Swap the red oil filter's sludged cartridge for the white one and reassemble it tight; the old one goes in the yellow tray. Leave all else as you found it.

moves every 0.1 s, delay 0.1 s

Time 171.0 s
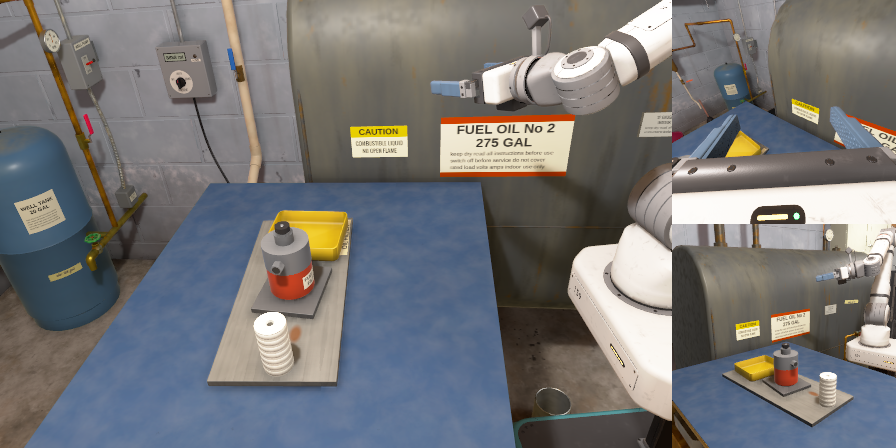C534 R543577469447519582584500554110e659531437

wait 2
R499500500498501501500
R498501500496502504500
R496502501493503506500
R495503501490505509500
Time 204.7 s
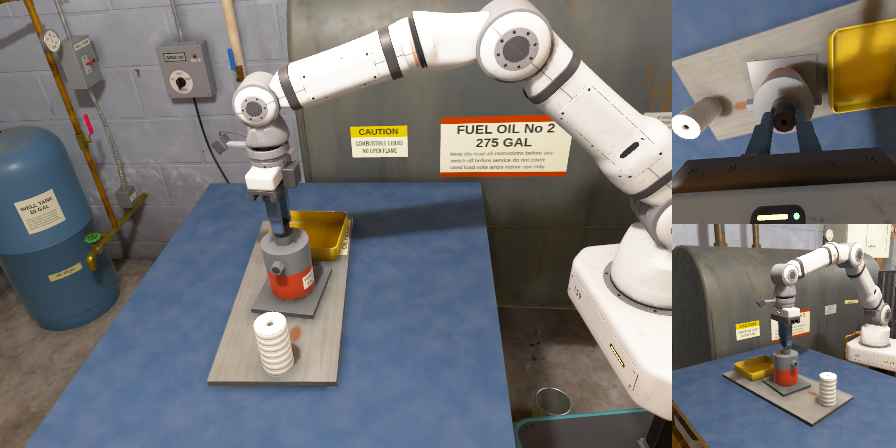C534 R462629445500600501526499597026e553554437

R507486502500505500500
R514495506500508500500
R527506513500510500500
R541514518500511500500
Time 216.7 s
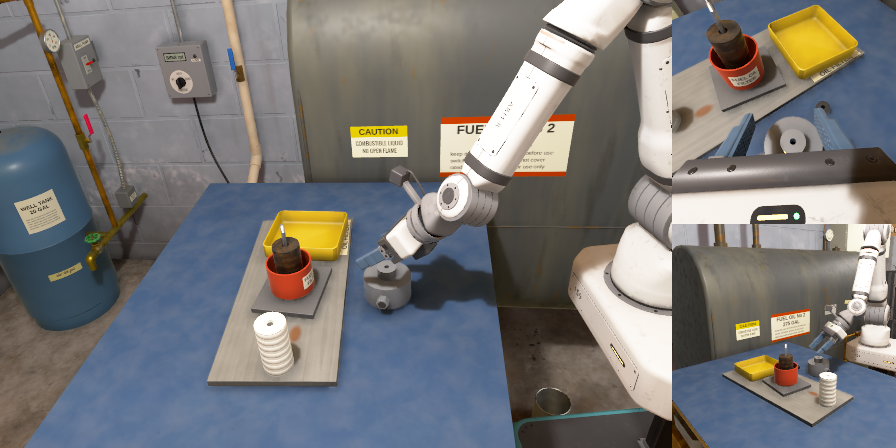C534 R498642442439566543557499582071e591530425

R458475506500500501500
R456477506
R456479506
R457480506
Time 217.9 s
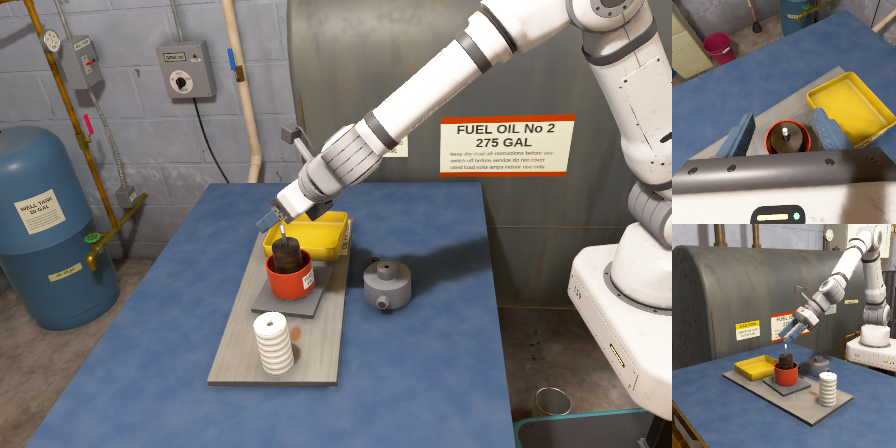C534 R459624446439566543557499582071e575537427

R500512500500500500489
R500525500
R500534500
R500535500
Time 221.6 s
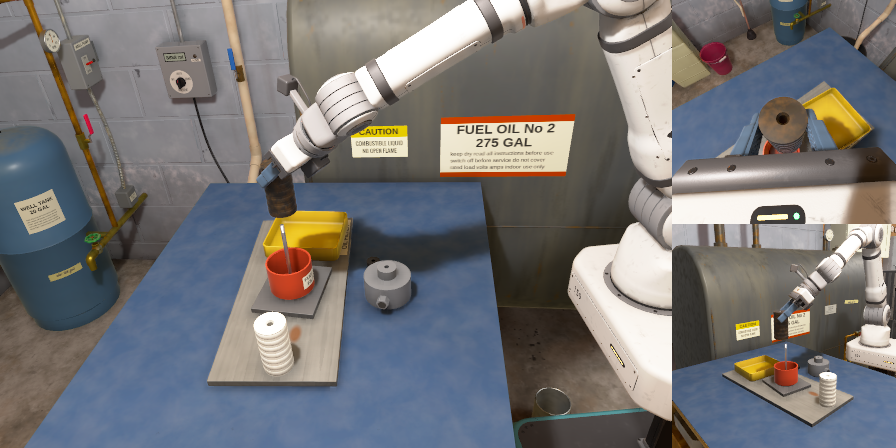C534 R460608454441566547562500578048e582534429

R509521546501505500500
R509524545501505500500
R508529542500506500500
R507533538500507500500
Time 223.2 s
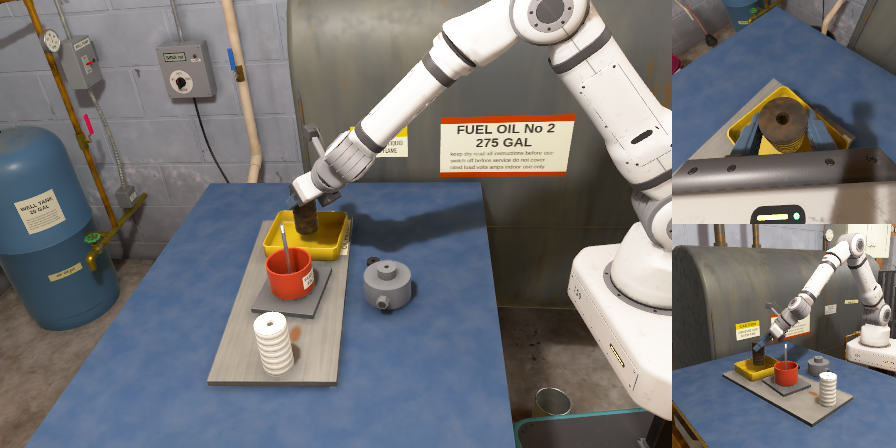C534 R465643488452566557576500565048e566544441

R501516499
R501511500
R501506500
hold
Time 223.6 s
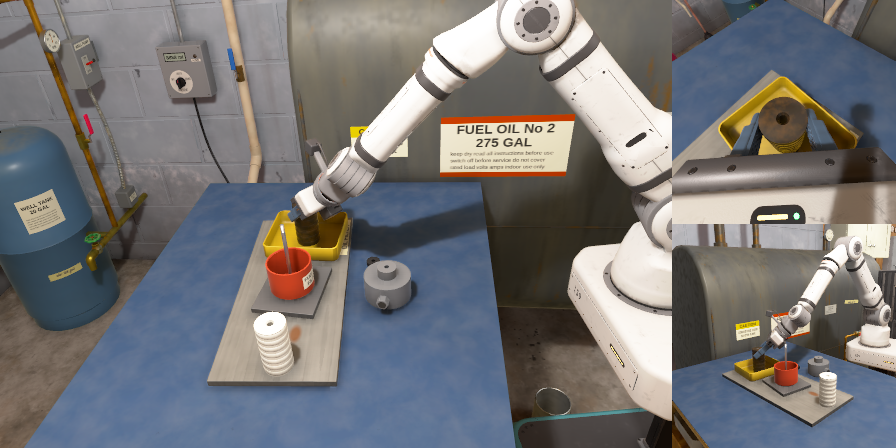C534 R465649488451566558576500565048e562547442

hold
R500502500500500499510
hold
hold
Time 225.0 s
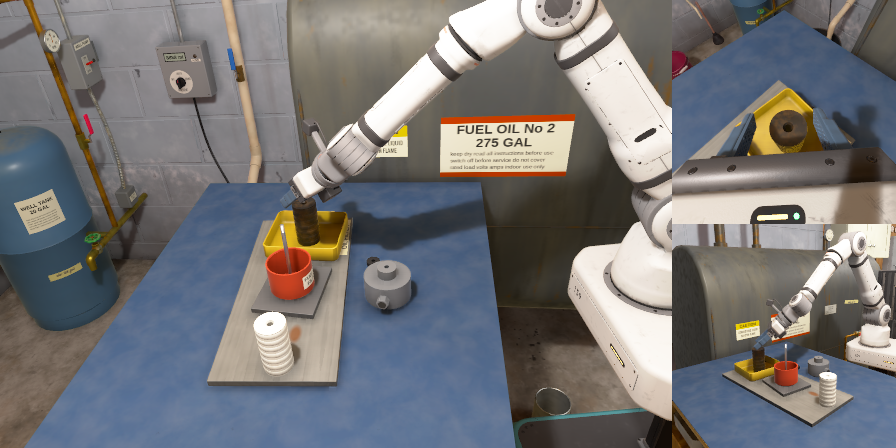C534 R465636486448566555572500569071e568542441

R495462465500491500500
R493474456500491500500
R493485450500492500500
R492495446500493500500
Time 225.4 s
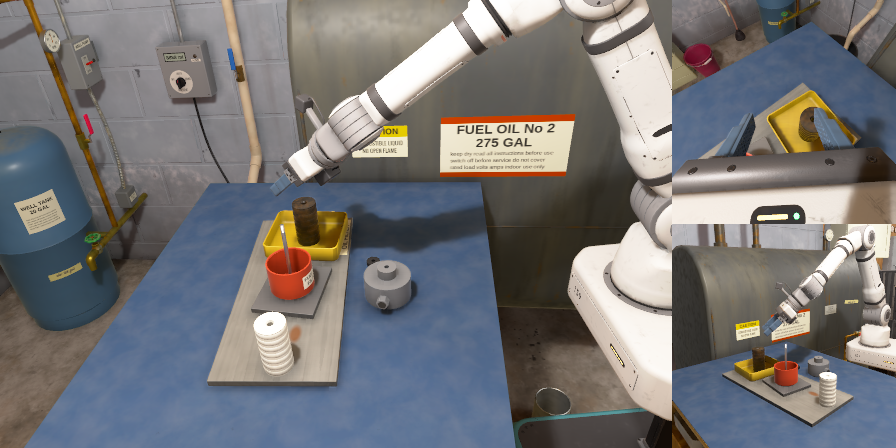C534 R463621467441566547562499579071e578535434

R492501446500493500500
R493504446500493500500
R494504446500494500500
R493504446500494500500
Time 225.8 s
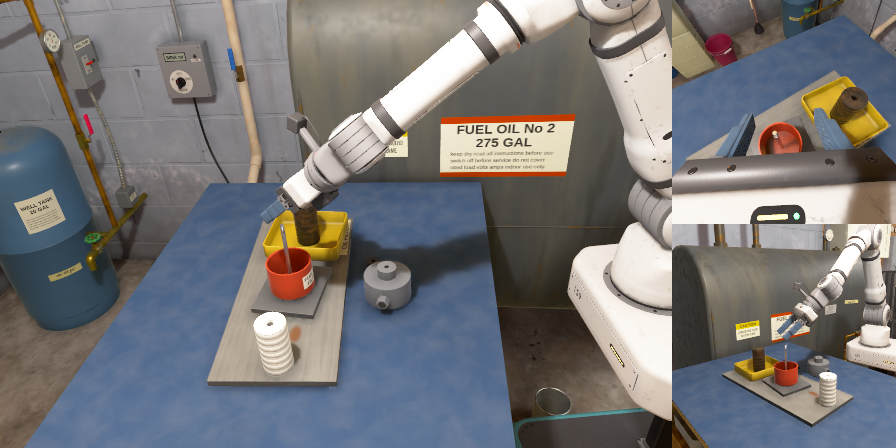C534 R461621446437565542555499584071e578535428

R492504446499493500500
R493506447499494500500
R493507447500494500500
R493512447500494500500
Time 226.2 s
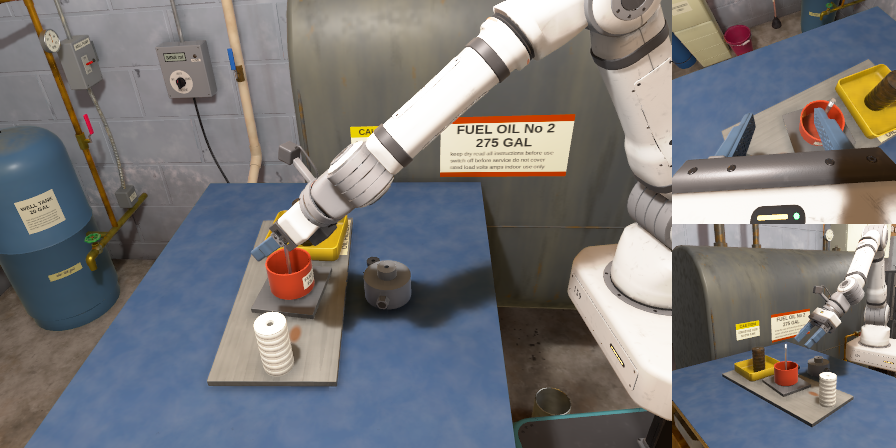C534 R459624423434566536547500588071e576537421

R494518451500493500500
R495526460500492500500
R496530471500492500500
R498526484500494500500
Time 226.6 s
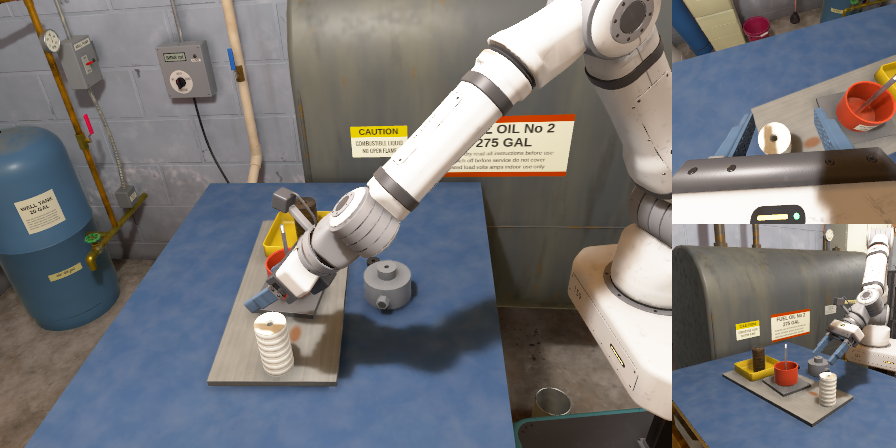C534 R457633403430565529538499593071e572541413

R499517494499497500500
R500508498499498500500
hold
hold
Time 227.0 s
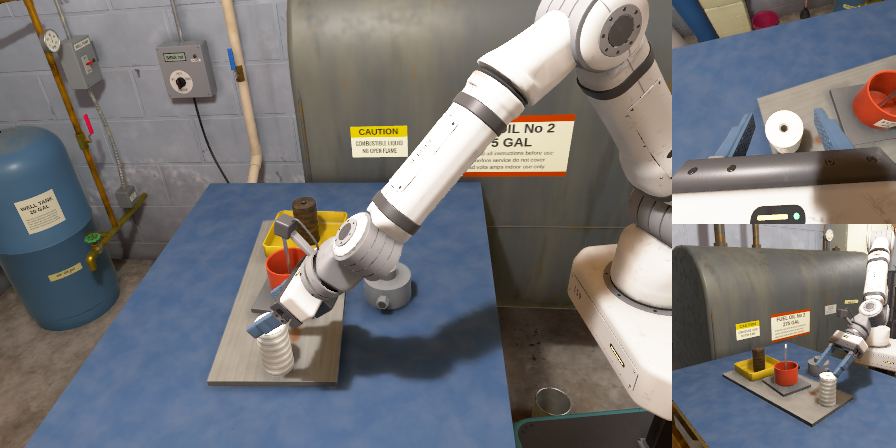C534 R456639400429566525533500594071e568544410

hold
hold
R499510501500500500489
R498519500
R498522500
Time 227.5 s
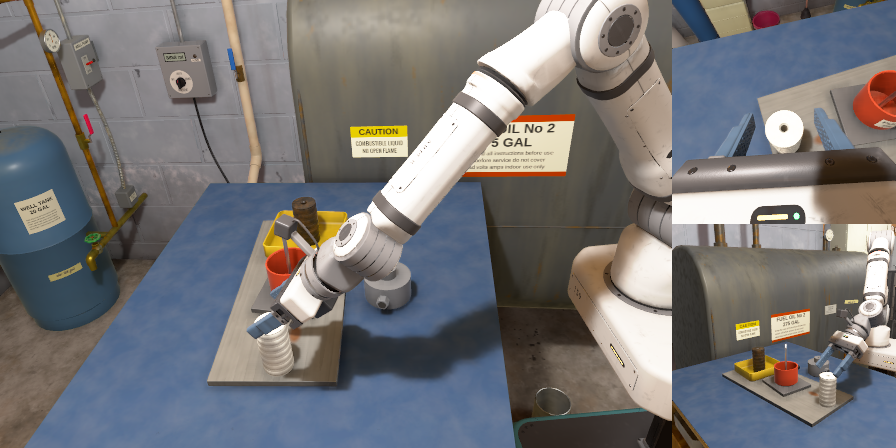C534 R456640400429566525533500594071e567544410

R499518500
R500513500
R500510500
hold
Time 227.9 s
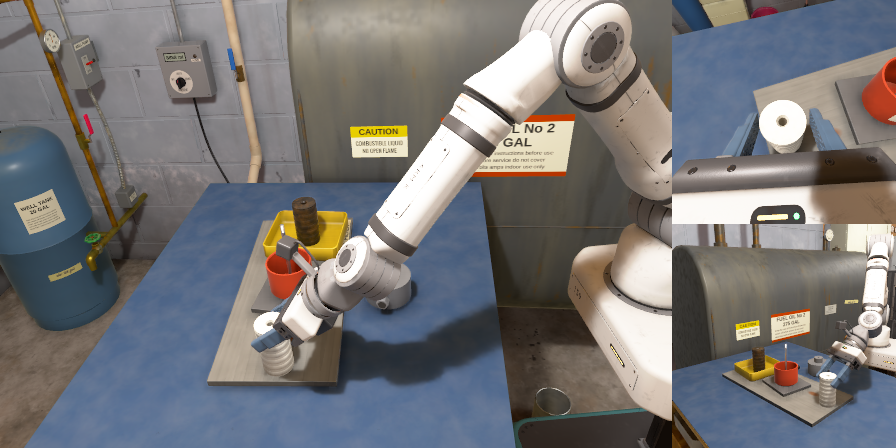C534 R455649400429566525533500594060e563548409

hold
hold
R500500500500500500460
R500500500500500500460
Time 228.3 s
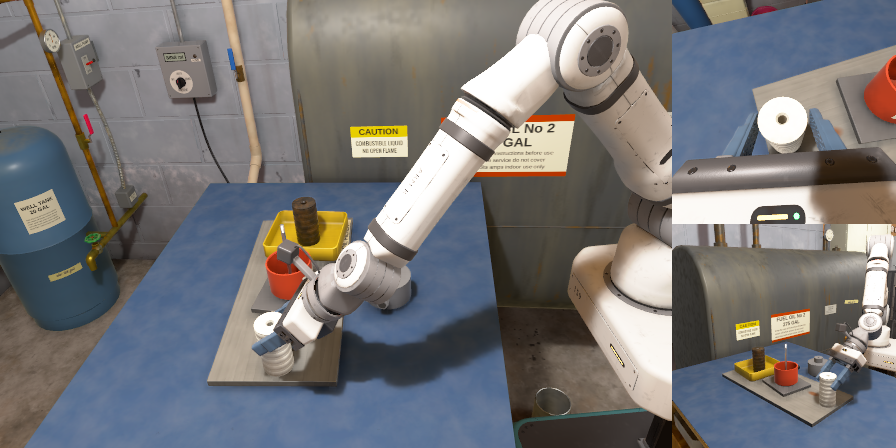C534 R456650400429566525533500594060e563548409

R500500500500500500460
R500500500500500500460
R500500500500500500490
R500500500500500500490
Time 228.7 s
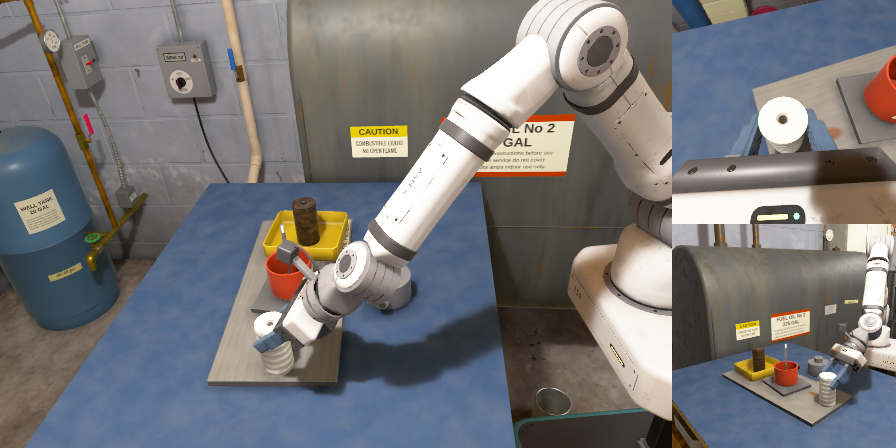C534 R455650400429566525533500594048e563548409

R501500500500500500490
hold
R500500500
hold
hold
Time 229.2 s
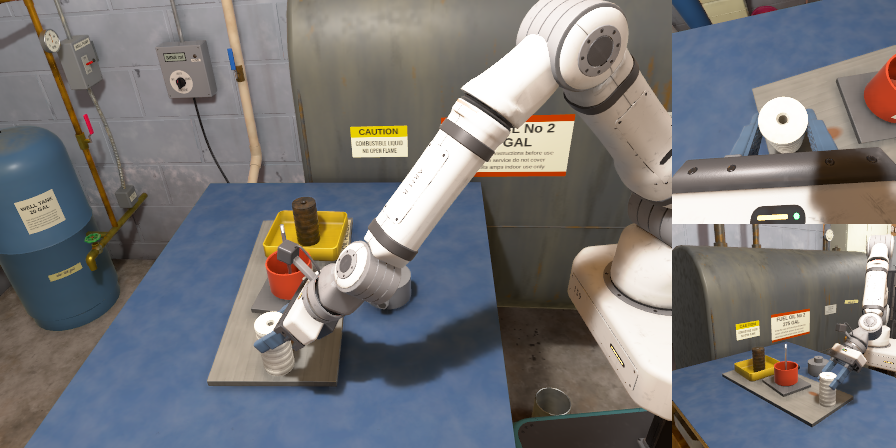C534 R456650400429566525533500594048e563548409

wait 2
R500487500500501500500
R500472501500503500500
R501459504500504500500
R502453508500505500500
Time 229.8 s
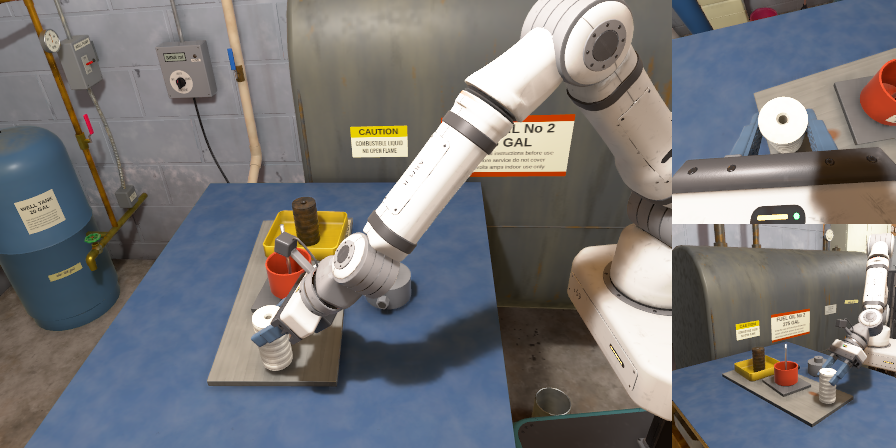C534 R456645400429566527535500594048e565546409

R502451515500505500500
R502454521500505501500
R503459529500506501500
R504464535500506500500
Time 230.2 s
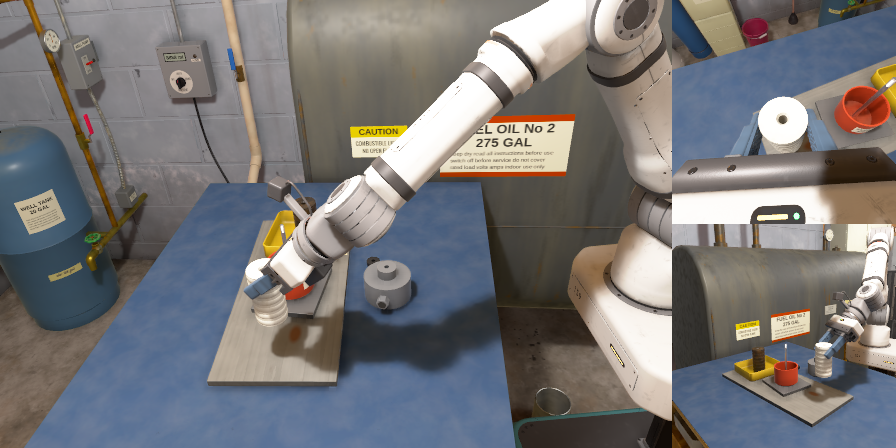C534 R456624406431566531541500591048e574540414

R504470541500506500500
R504476544500506500500
R504481547501505500500
R505484547501504500500
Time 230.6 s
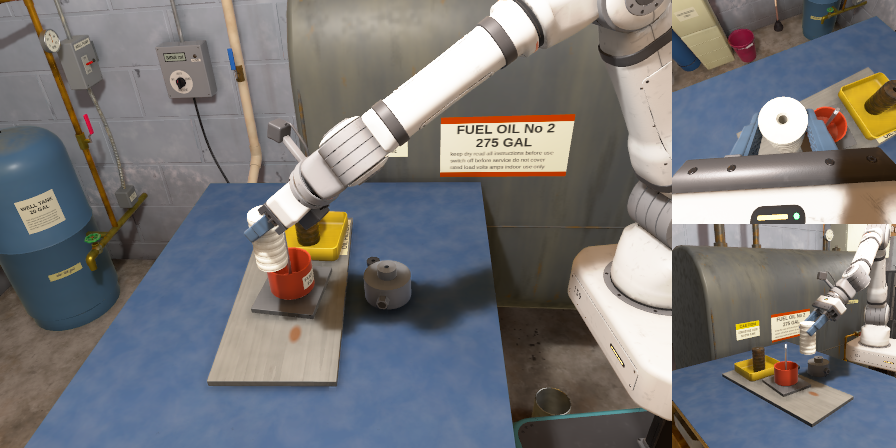C534 R457611423434566537549500587048e580535420

R505487544500504500500
R505491538500504500500
R503497526500504500500
R502501515500504500500
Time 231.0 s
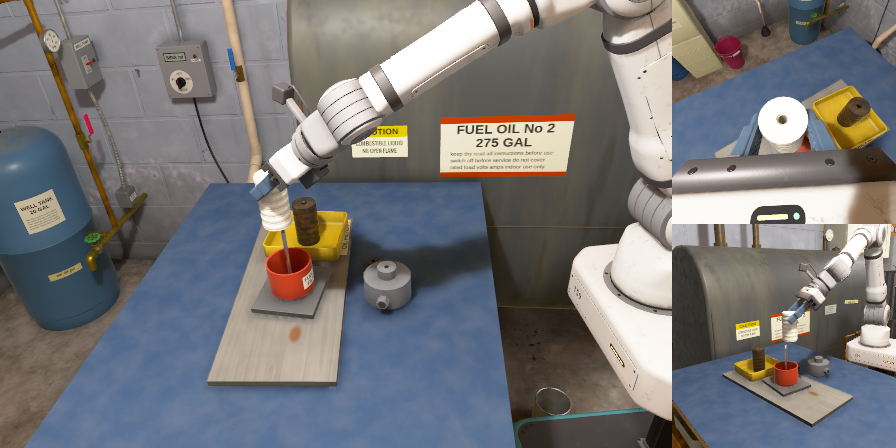C534 R459606444437566542555500584048e583533427

R501502506
hold
hold
hold
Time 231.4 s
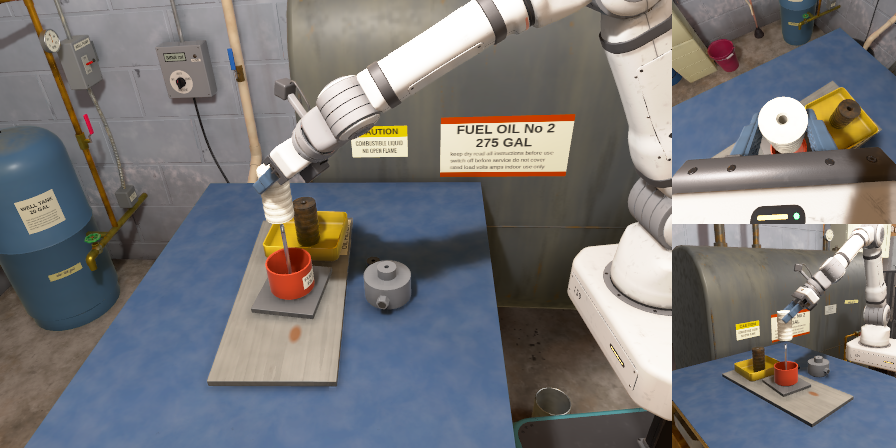C534 R459606446438566543557500582048e582534427

R499507499
R500515499
R500517500
R500515500
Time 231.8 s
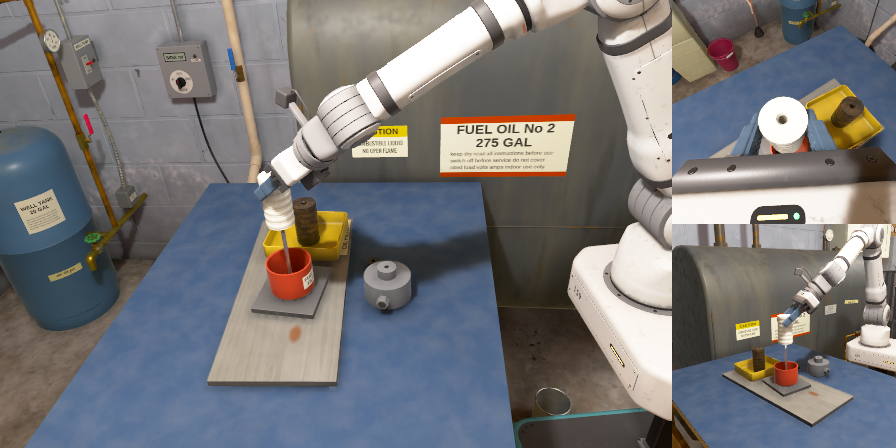C534 R459611446438566543557500582048e580534427

R501519500
R500524500
R500522500
R500517500
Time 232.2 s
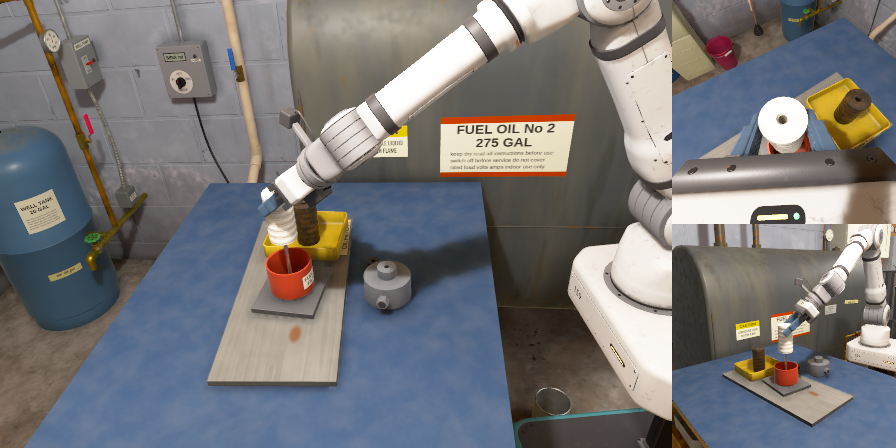C534 R459619446438566543557500582048e578536427

R500509500
hold
hold
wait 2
R500511500
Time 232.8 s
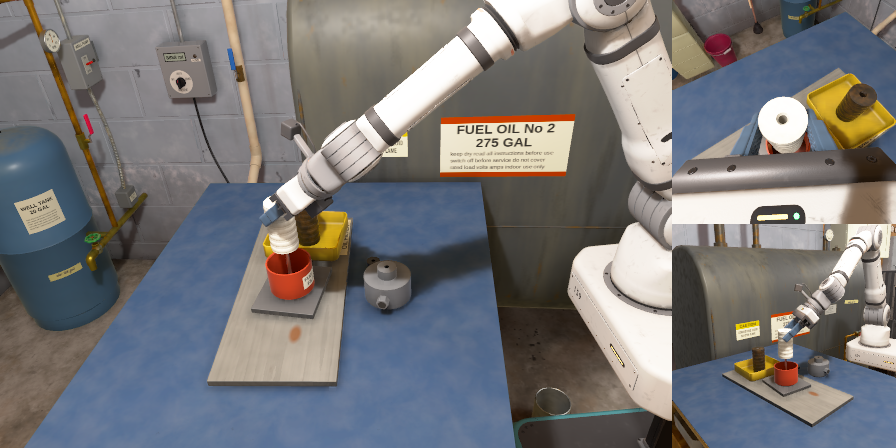C534 R459622446438566543557500582048e576537427

R500523500
R500533500
R500536500
R500535500
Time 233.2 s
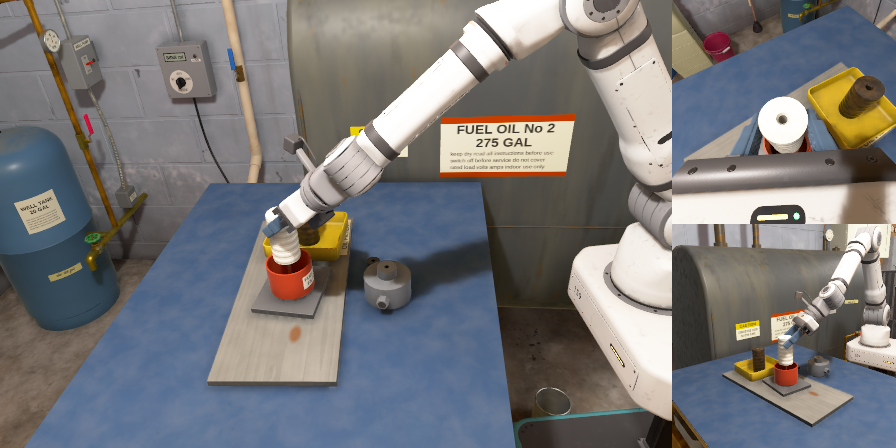C534 R459630446438565543557500582048e572539427

R500532500
R500525500
R501518500
R501513500
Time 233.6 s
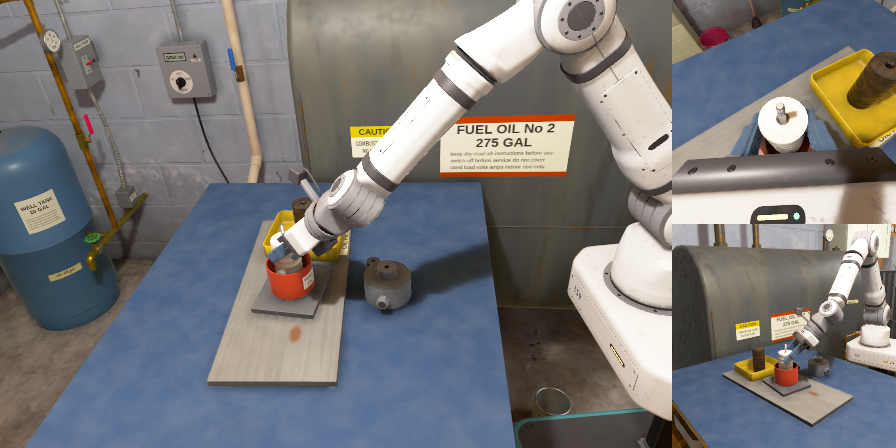C534 R459643446438565543557500582048e566543426

R500510501
R500508501
hold
hold
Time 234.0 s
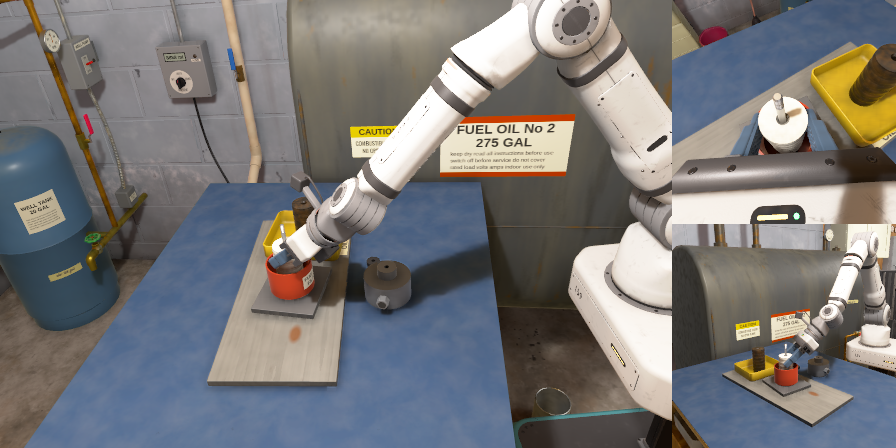C534 R459645446438565543557500582048e564544426

R500505501
R500502501500501499510
R500501501
R500501500500500500500
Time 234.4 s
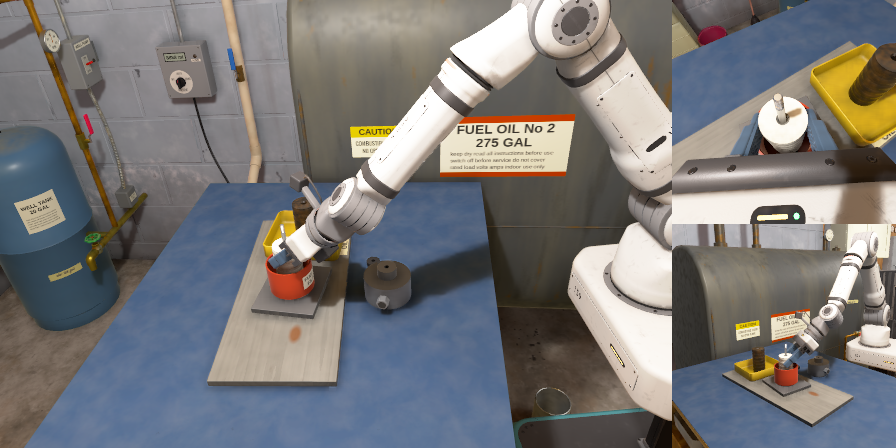C534 R459645446438566544558500582049e564544426

hold
R500499500
hold
hold
R501485500
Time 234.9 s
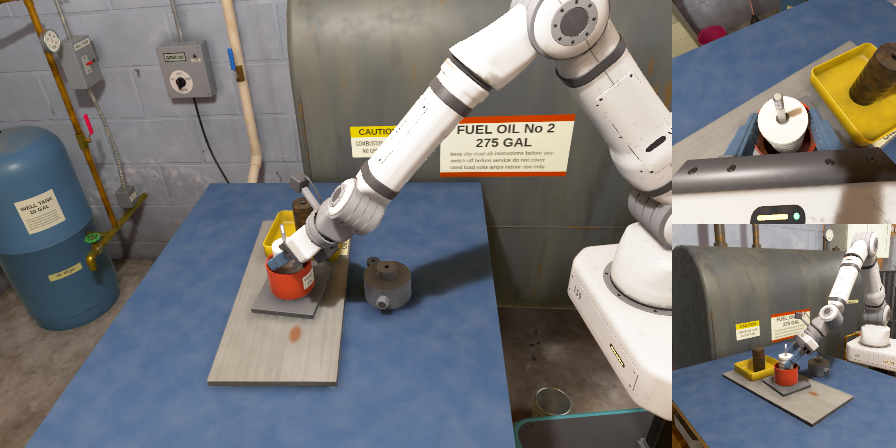C534 R459646446438565544557500582058e564544426

R503470500500500499500
R511459498499500499500
R520460497498500498500
R533472495
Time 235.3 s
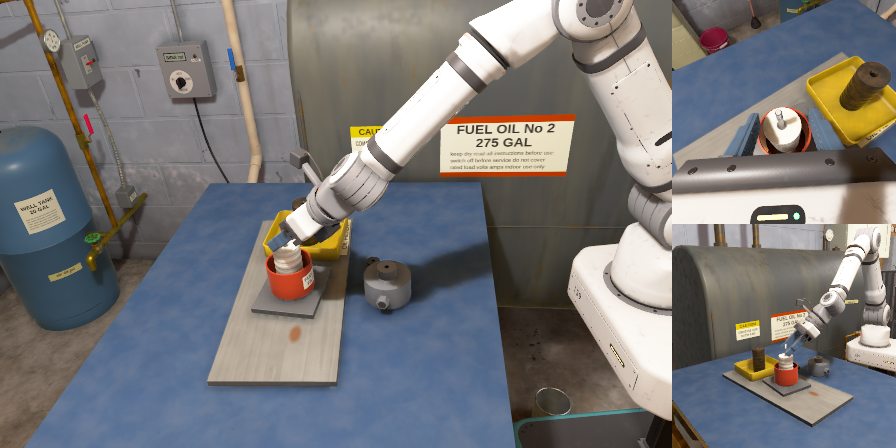C534 R462633446439567543557500582058e571539426

R543489494499500498500
R547507493499500498500
R548518493499500498500
R548524493499500498500
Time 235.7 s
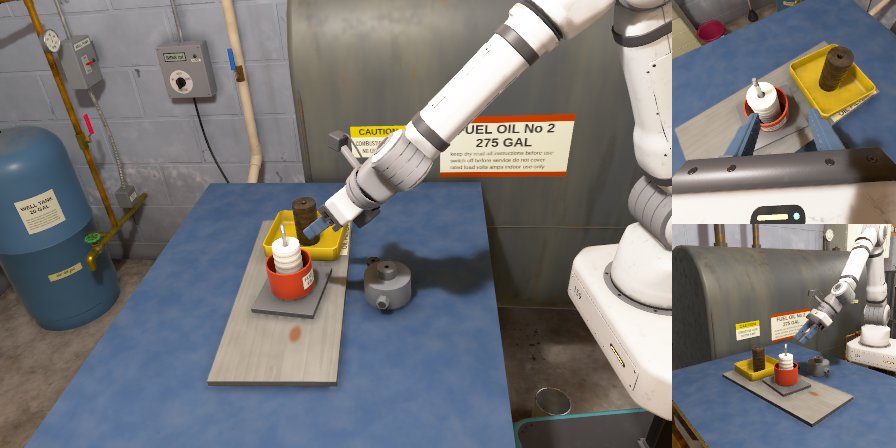C534 R480630444441569542557500582058e587532427

R547526493
R542526494499500499500
R535525495499500498500
R524519497499500498500
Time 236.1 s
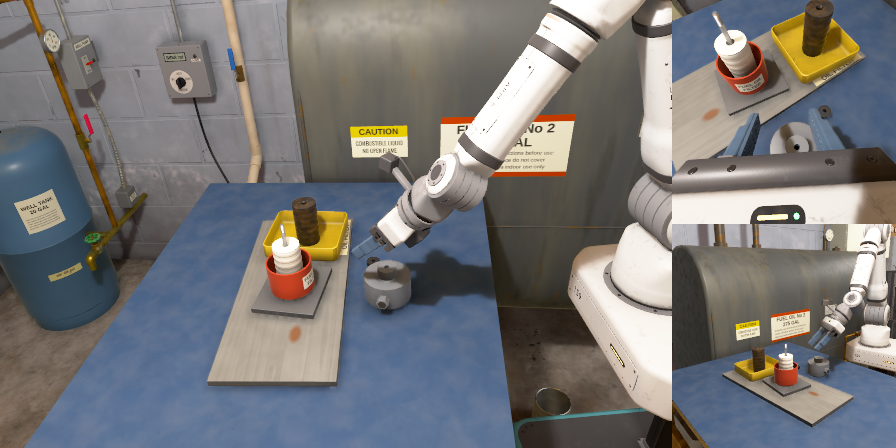C534 R501642441442570541557500582058e594529426

R514513498
R506507499499500499500
hold
hold
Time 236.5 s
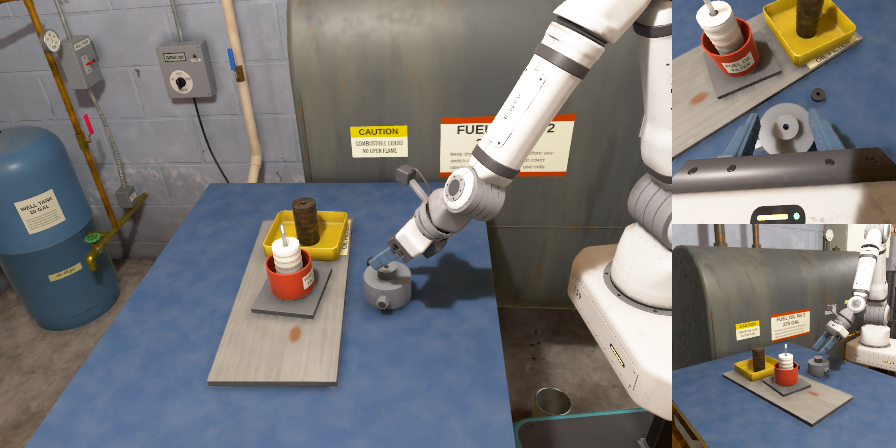C534 R505646441443572540557500582058e594529426

hold
R500508501500500500488
R500516501
R499517501
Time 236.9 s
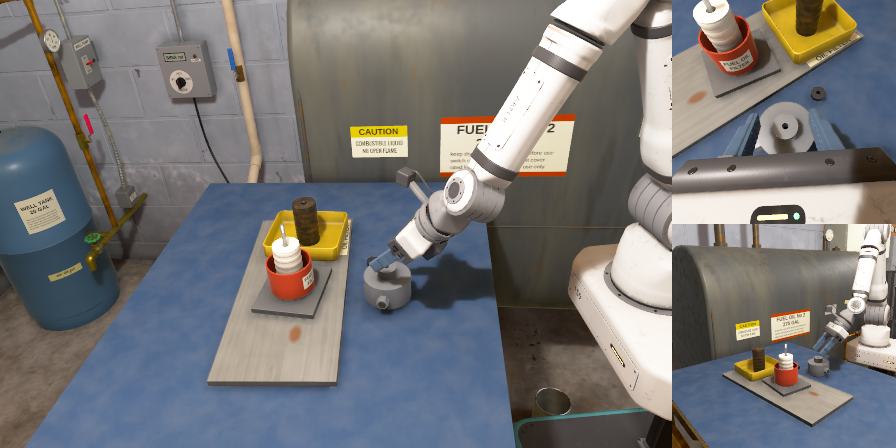C534 R505649441443572540557500582053e591530426

R500514500
R501510500
R500508500
hold
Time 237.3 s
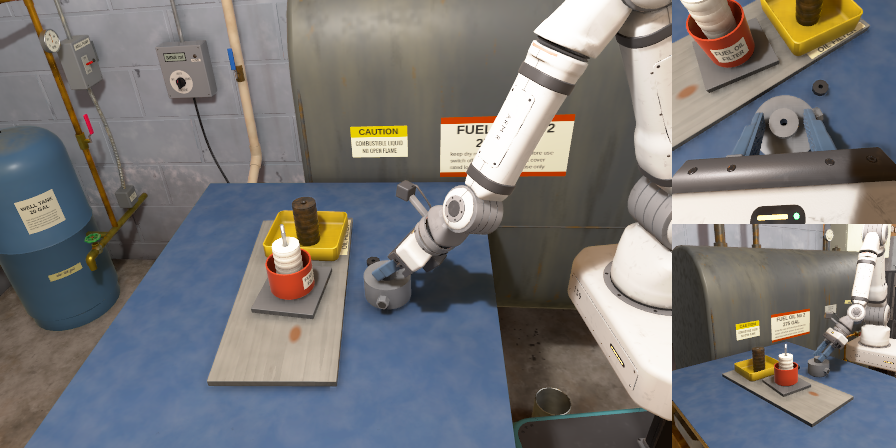C534 R505653441443572540557500582046e587532425

hold
hold
R500500500500500500460
R500500500500500500460
R500500500500500500460
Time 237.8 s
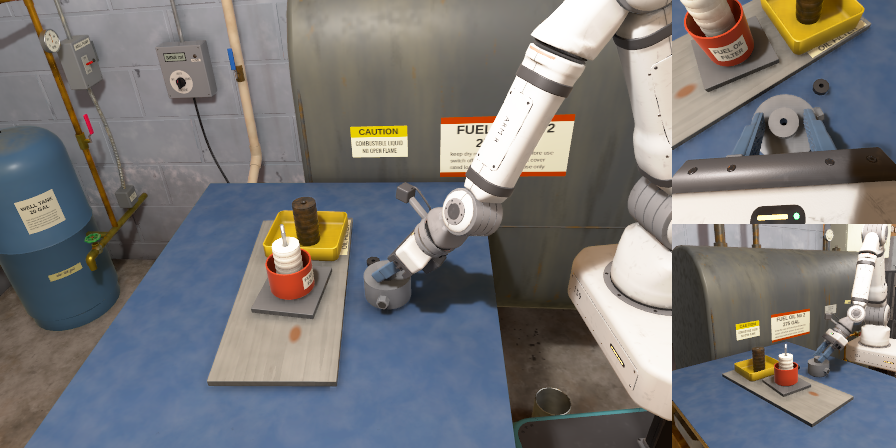C534 R504654441443572540557500582046e586532425

R500500500500500500460
R500500500500500500466
hold
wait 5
R500485500
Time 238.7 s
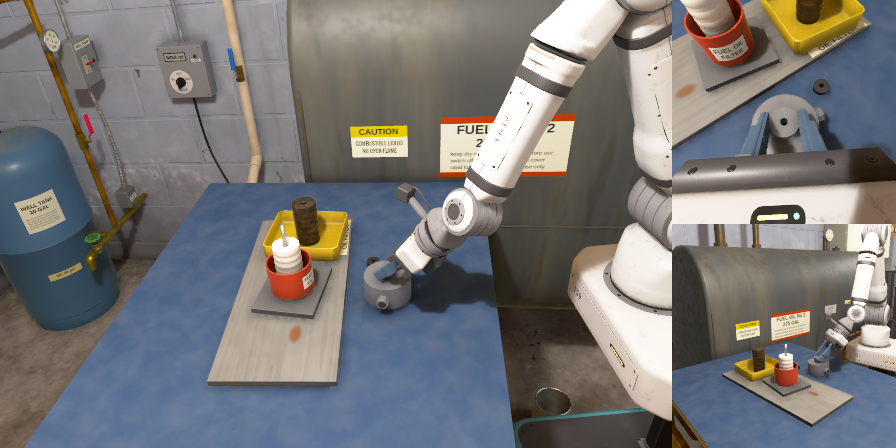C534 R504654441443572540557500582033e586532425

R500468500
R500453500
R499445500
R493443500
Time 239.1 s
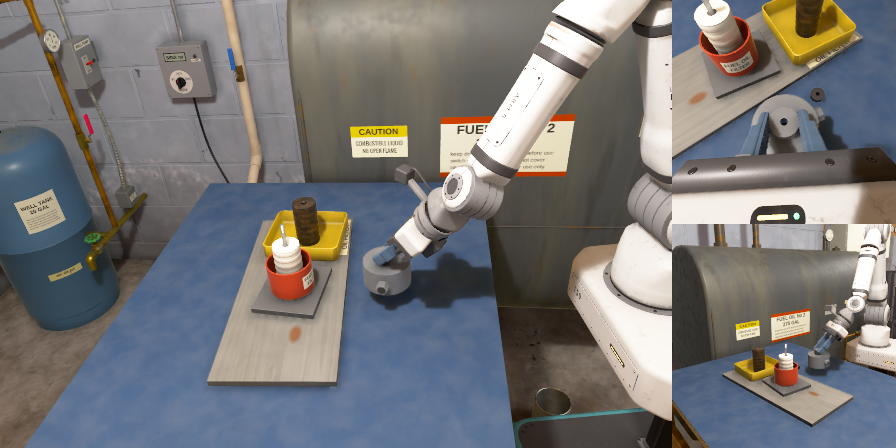C534 R505643441443572540557500582033e597528426

R488444501
R479449503
R470454503500500501500
R460464504
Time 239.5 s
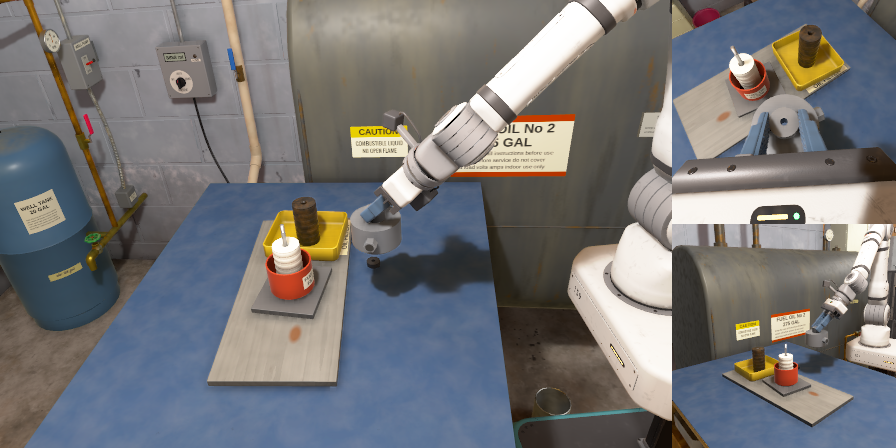C534 R500620442443572540557500582033e610525428

R453473506501500501500
R448482507
R447488507
R450492506
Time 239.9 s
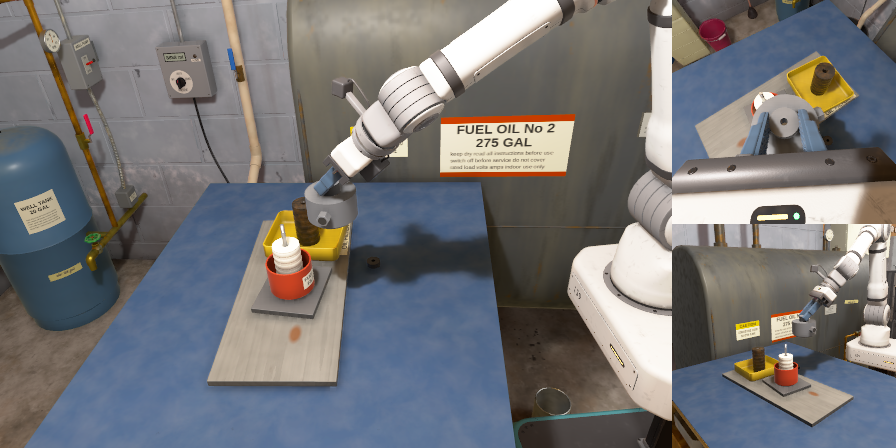C534 R480608443443572540558500582033e599528428

R456496506
R469500504
R483502502
R494501500
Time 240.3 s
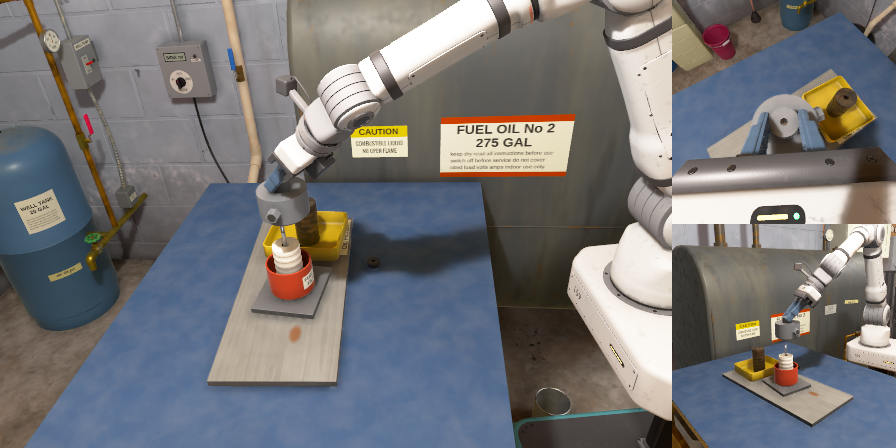C534 R461607445443572540557500582033e583533428

R499499500
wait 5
R501498499
hold
hold
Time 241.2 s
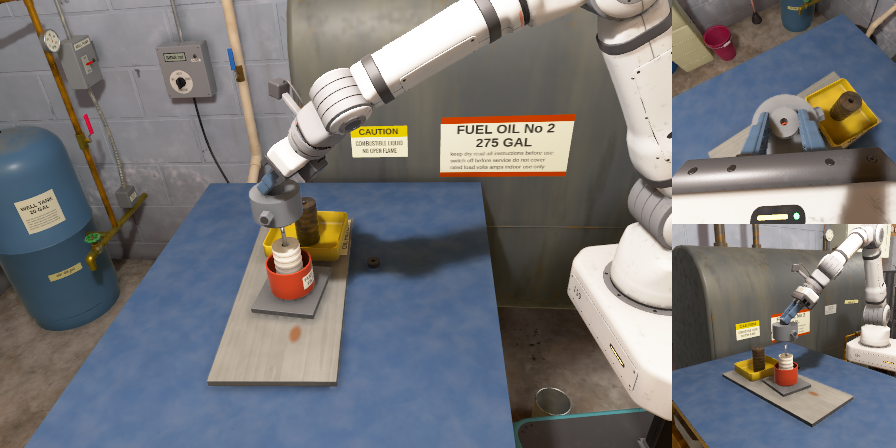C534 R459607445443572540557500582033e581534428

R501498500
hold
R501505500
R501517500
R501526500
R501530500500501500500
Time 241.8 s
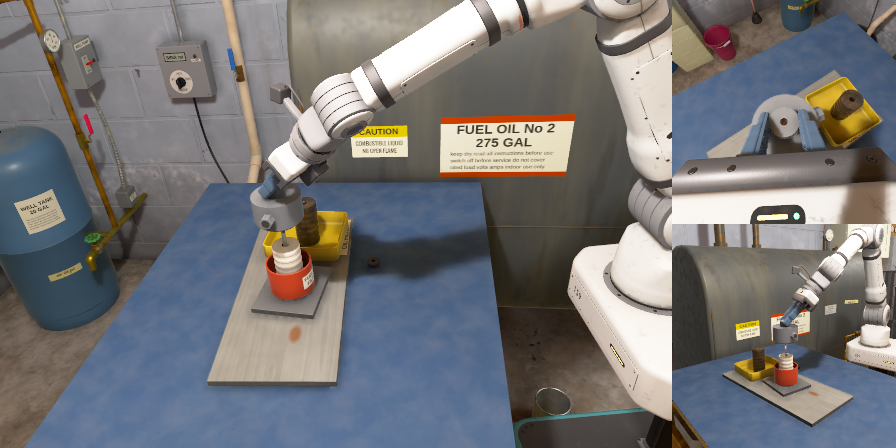C534 R460611445443572540557500582033e580534428

R501527500
R501519500
R502515500
R502514500
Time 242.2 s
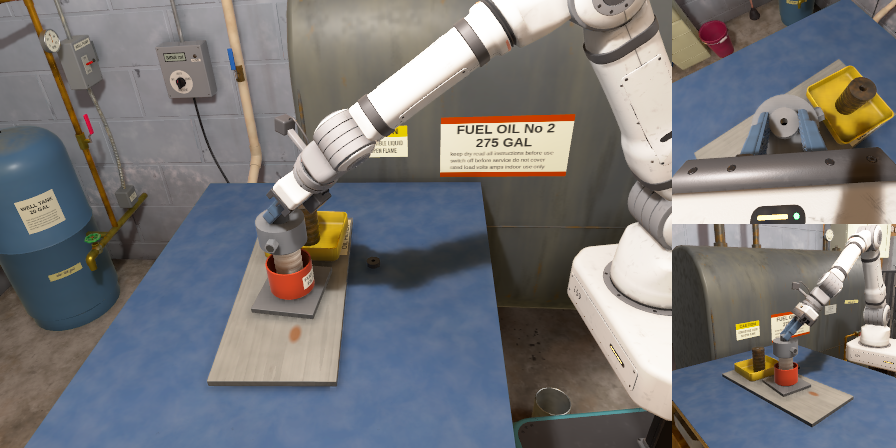C534 R459623445443572541558500581033e576537427

R501516499
R500518499
R501517500
R501513500
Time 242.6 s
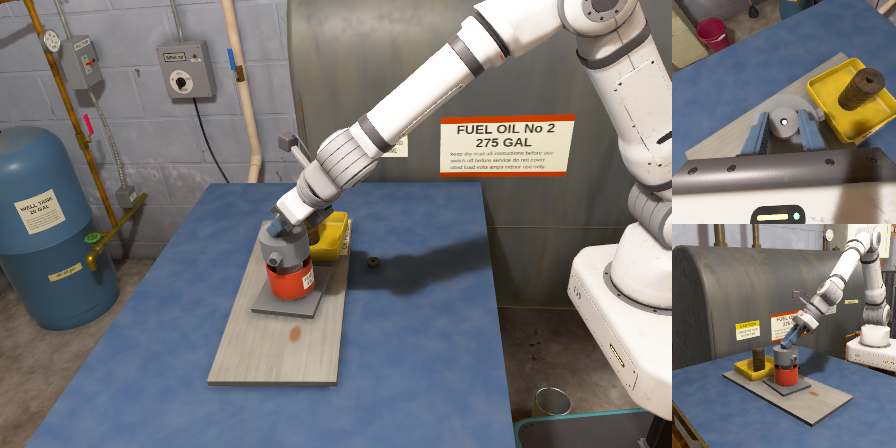C534 R460630445443572541558500581033e573539427

R501507500
hold
R501501500
hold
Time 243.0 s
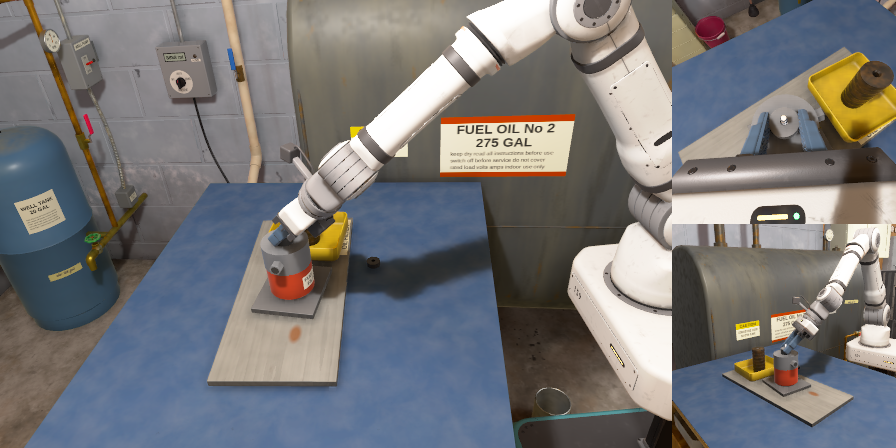C534 R460634445443571541558500582033e571540427

hold
R501500500
R500501500500500500511
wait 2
R500500500
hold
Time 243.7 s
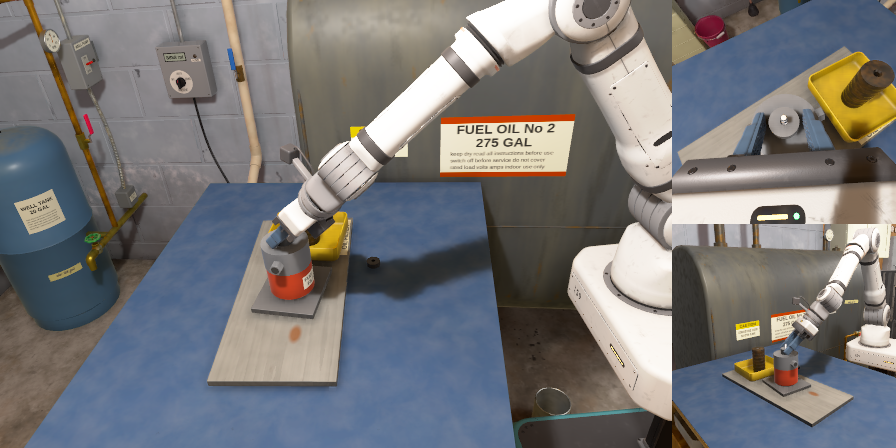C534 R460634445443571541558500582044e571540427

hold
hold
R503487501497501497506
R507475503494502494500
R516473506492503491500
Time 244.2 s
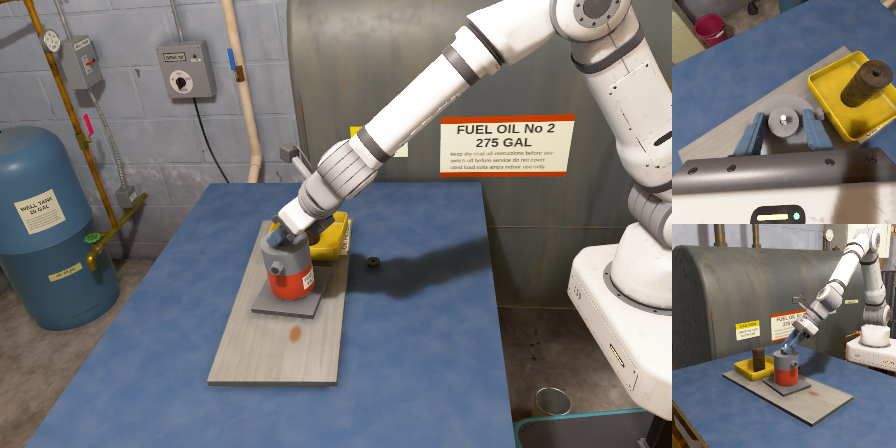C534 R460632446445573540558500581044e572539427

R526481511490503489500
R537492516489503489500
R546503521489503489500
R548513522490503488500
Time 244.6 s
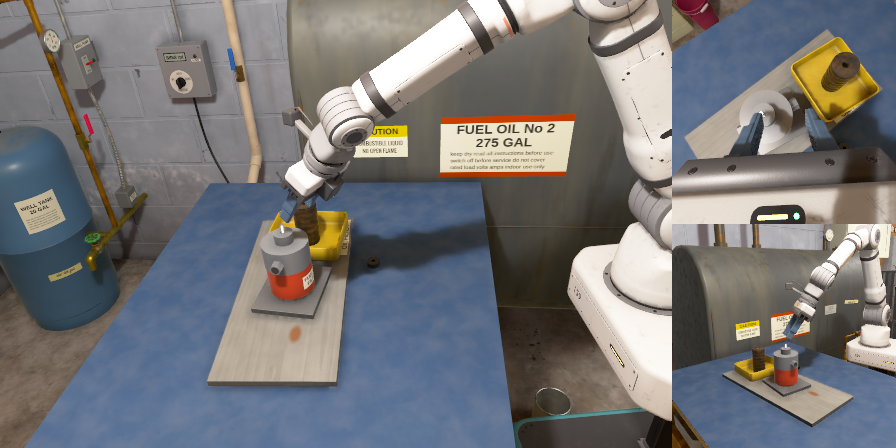C534 R471624451458585531562501578050e580534431

R546521521490503488500
R542530518490504488500
R538537516489504487500
R529544512489504487500
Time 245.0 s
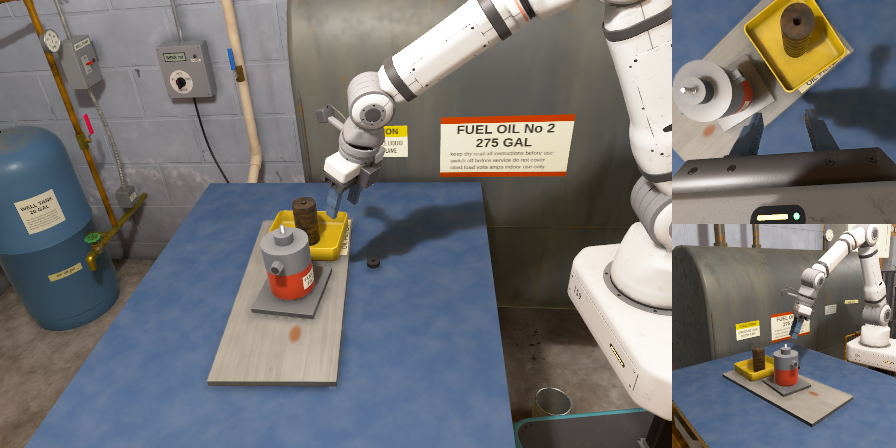C534 R490633460475595520566502575050e586532436

R521548508490504488500
R514548504491503490500
R508543501492502492500
R504531500495502494500
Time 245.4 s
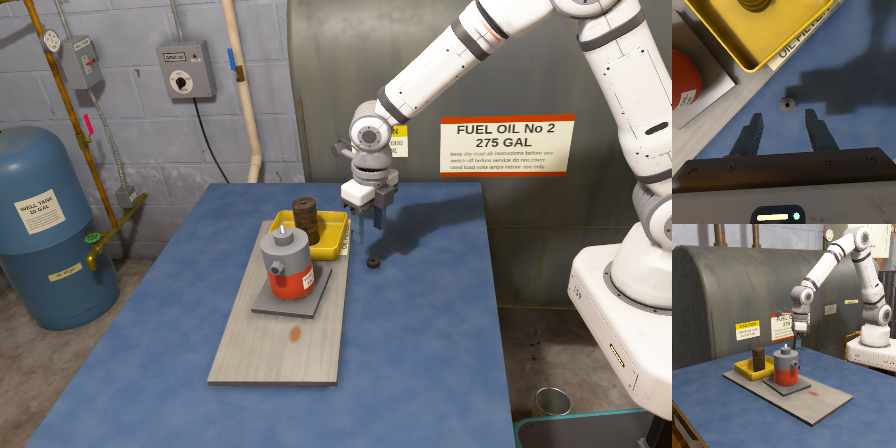C534 R500653464494600506570500572050e576537443

R502519499497501496500
R501508499
hold
hold
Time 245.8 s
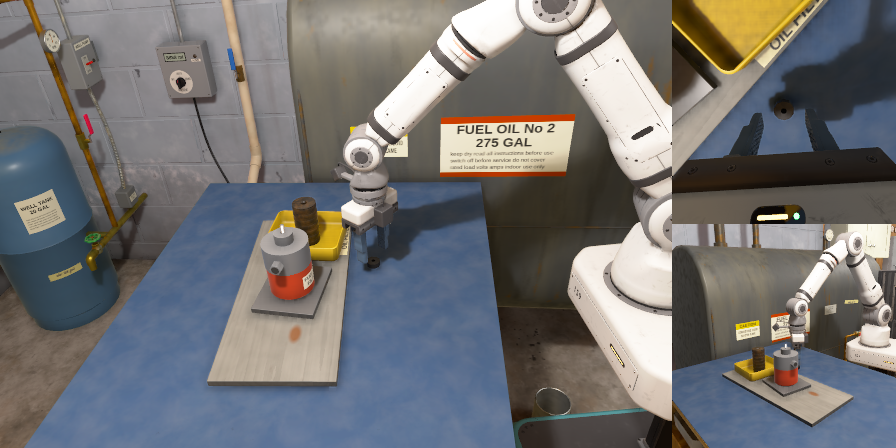C534 R501662464500600500571499570050e569542445

R500508500500501500489
R500516501
R500517501
R500512500
